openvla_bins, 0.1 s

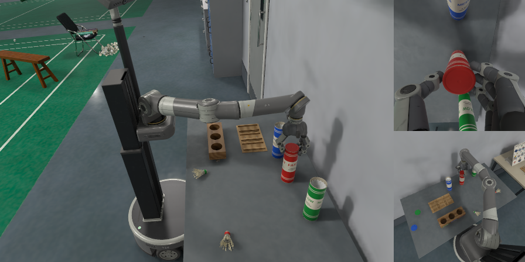R 486 91 1342, 13 79 60, 99 -9 -9, 67, tips 0 -47 176, 30 32 178, 0 44 178, -30 31 178. Base. Camera 1133, -9 -80 -59

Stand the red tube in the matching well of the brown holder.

128 128 128 128 128 128 82 128 131 127 128 125 128 128 126 128 128 125 128 128 128 128
